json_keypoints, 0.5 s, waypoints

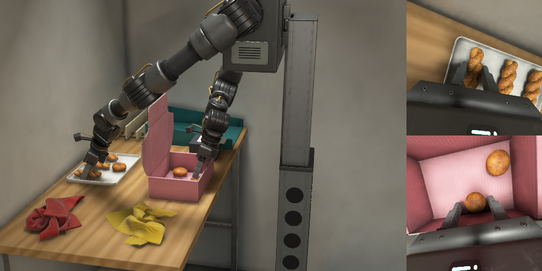R 235 93 55, 35 1 -94, 3 -100 0, 61. L 660 114 26, 48 -8 -87, 5 -99 12, 34. Base. Camera -165 1893 828, 19 -93 -33, -98 -20 0
{"right": {"points": [193.2, 92.1, 167.8, 233.8, 134.1, 55.3, 236.5, 52.8, 55.4]}, "left": {"points": [602.1, 124.1, 130.3, 661.7, 87.6, 29.1, 658.8, 140.8, 22.5]}, "base": [0.0, 0.0, 0.000]}

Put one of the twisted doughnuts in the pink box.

{"right": {"points": [193.4, 92.0, 229.9, 234.1, 133.9, 117.4, 236.8, 52.5, 117.6]}, "left": {"points": [602.0, 124.1, 130.2, 661.4, 89.6, 28.8, 658.8, 138.8, 22.6]}}
